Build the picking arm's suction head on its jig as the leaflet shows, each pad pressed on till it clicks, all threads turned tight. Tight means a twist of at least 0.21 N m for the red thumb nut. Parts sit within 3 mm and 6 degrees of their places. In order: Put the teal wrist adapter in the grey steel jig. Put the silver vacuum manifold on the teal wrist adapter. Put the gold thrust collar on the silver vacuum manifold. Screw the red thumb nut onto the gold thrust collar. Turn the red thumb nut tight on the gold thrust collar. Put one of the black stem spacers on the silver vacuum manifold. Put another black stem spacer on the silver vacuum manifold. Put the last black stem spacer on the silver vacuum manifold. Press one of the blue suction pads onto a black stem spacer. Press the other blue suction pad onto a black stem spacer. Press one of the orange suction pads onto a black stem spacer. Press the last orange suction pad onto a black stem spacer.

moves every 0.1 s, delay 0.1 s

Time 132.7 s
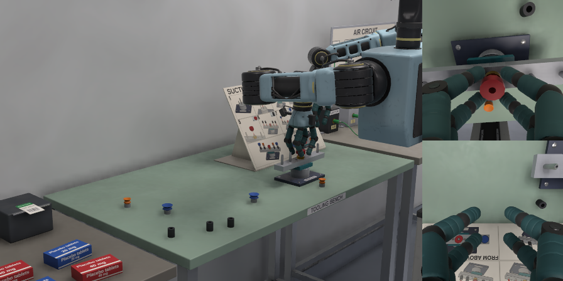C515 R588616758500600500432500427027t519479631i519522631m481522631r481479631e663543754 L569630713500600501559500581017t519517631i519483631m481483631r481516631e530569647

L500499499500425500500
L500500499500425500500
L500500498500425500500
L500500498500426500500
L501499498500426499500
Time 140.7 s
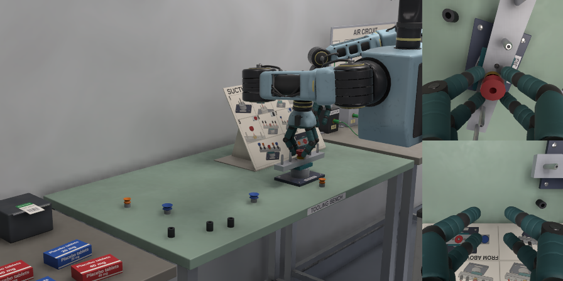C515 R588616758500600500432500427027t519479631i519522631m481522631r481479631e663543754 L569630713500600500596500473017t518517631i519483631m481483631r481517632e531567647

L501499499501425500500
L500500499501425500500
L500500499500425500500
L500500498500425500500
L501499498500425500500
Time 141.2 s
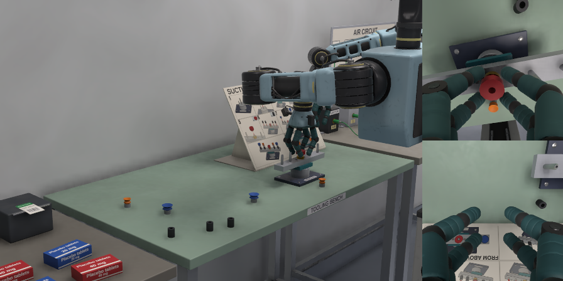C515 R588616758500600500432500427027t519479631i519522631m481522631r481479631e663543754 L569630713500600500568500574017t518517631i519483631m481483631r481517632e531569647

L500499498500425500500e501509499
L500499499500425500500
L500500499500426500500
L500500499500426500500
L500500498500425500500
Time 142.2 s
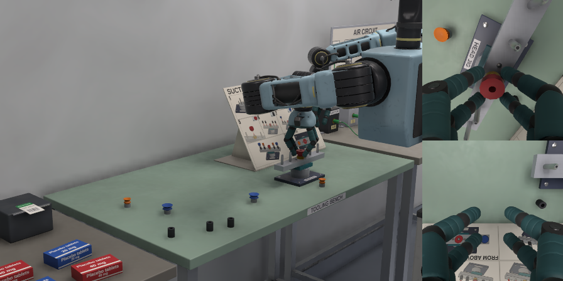C515 R588616758500600500432500427027t519479631i519522631m481522631r481479631e663543754 L569630713499600500401499512017t518517631i519483631m481483631r481517632e532575646

L500500498500432500500
L500500498500442500500
L500499499501462500500
hold
hold
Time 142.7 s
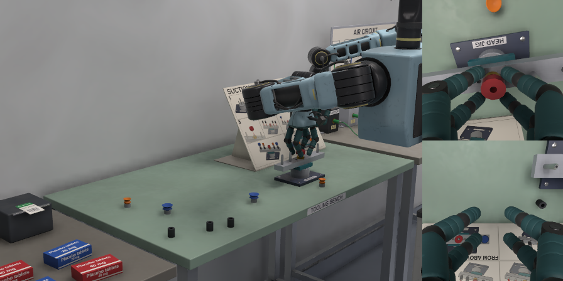C515 R588616758500600500432500427027t519479631i519522631m481522631r481479631e663543754 L569630713499600500425500434017t518517631i519483631m481483631r481517632e532577646

L500500498
hold
hold
Lt500494500i500505500m500505500r500494500
hold
Lt500494500i500505500m500505500r500494500
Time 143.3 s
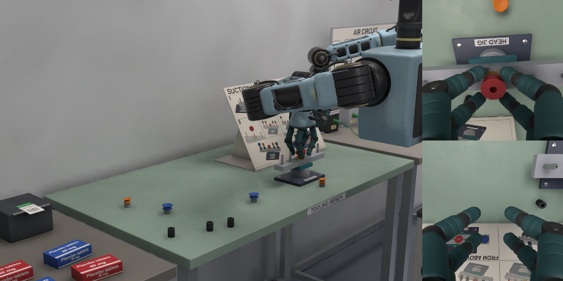C515 R588616758500600500432500427027t519479631i519522631m481522631r481479631e663543754 L569630713500600500426500433011t518513631i519486631m481486631r481513632e532578646

Lt500499500i500505500m500505500r500494500
Li500505500m500505500r500494499
Li500505500m500505500r500496499
Lt500495498i500503498m500504498r500495497
Lt500491497i500509496m500509496r500489495
Lt500487494i500514492m500514492r500483491
Lt500488495i500515493m500515493r500483492
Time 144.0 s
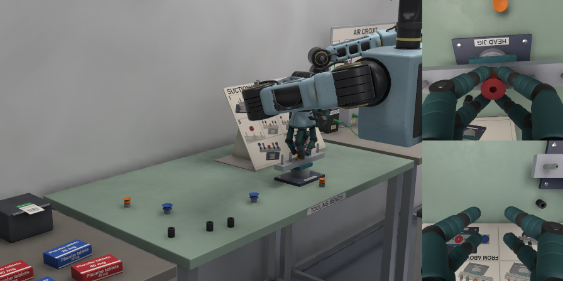C515 R588616758500600500432500427027t519479631i519522631m481522631r481479631e663543754 L569630713500600500426500433004t519511631i519491631m481491631r481509631e532578646

L501499499500509500500t500493497i500510495m500509496r500489495
L501498499500525500500t500494498i500510496m500509496r500489495
L500498499500544500500t500496499i500508497m500507497r500490496
L500498499500560500500t499495498i500510496m500509496r500488495
L500498499500569500500t499494497i500511494m500510495r500487493
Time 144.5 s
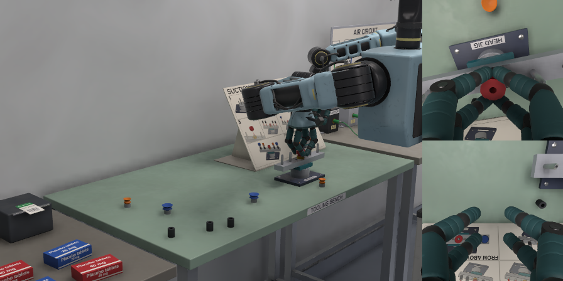C515 R588616758500600500432500427027t519479631i519522631m481522631r481479631e663543754 L569630713500600500409500459000t519507630i519492630m481494630r481507631e532576646

L500498499500574500500t499493496i500513493m500512494r500485492
L500499499500575501500
L501498499500575501500
L501498499500575501500r500486493
L500498499500575500500
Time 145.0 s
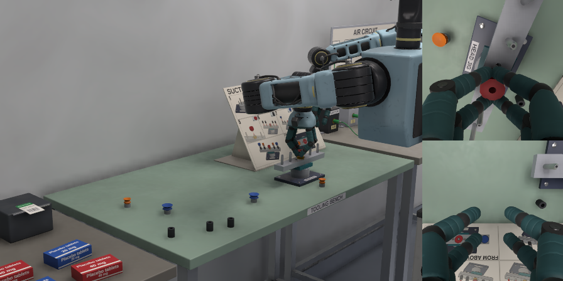C515 R588616758500600500432500427027t519479631i519522631m481522631r481479631e663543754 L569630713499600500420500561000t519506629i519493630m481494630r481506630e531573647

L500498499500575500500
L500498499500575500500
L500498499500575501500
L500498499501575500500
L500498499501575500500
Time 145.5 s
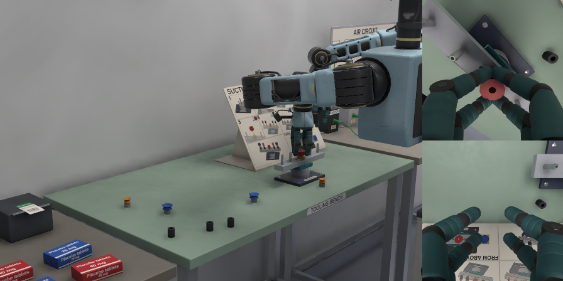C515 R588616758500600500432500427027t519479631i519522631m481522631r481479631e663543754 L569630713499600500518500598000t519506629i519492630m481494630r481506630e531570647

L500498499500575500500
L500498499500575501500
L500498499500575501500
L500498499501575500500
L500498499500575500500
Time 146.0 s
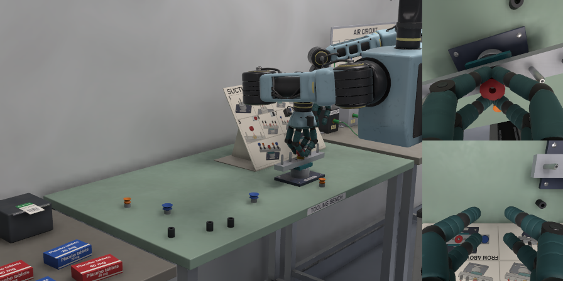C515 R588616758500600500432500427027t519479631i519522631m481522631r481479631e663543754 L569631713499600500596501529000t519506629i519492630m481494630r481506630e531568647

L500498499500575500500
L500498499500575500500
L500498499500575500500
L501498499500575500500
L501498499500575500500
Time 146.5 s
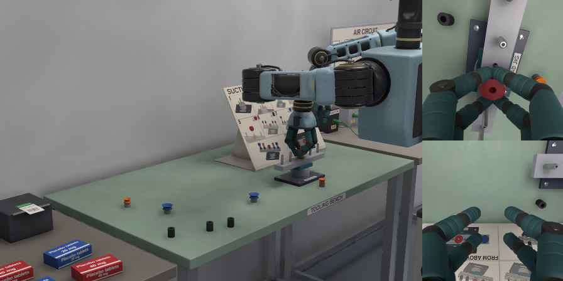C515 R588616758500600500432500427027t519479631i519522631m481522631r481479631e663543754 L569631713499600500569500428000t519506629i519493630m481494630r481506630e531566647

L501498499500575500500
L501498499500571500500
L501498499500564500500
L501498499500549500500
L501498499500529500500
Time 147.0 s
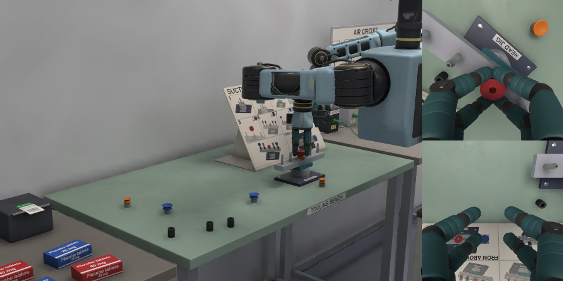C515 R588616758500600500432500427027t519479631i519522631m481522631r481479631e663543754 L569631713500600500475500403000t519506629i519493630m481494630r481506630e531565647

hold
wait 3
Lt500495498i500511495m500509495r500488494
Lt500501500i500503498m500502498r500496497
Lt499508502i500494501m500493501r500506500
Lt499510502i500491501m500490502r500510501
